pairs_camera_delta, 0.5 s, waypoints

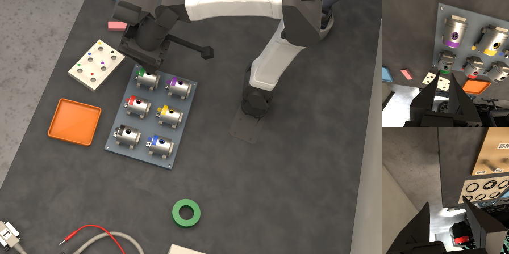R 135 -730 1572, -54 40 74, -6 86 -50, 75. L -88 -140 1301, -38 34 86, -25 86 -45, 25. Camera 1205, 14 -42 -89

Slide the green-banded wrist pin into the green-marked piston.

R: position x=+0 y=+0 z=+0 | L: position x=+33 y=-22 z=-61 rotation rx=+0.2 ry=-1.4 rz=+0.5 grip=+35
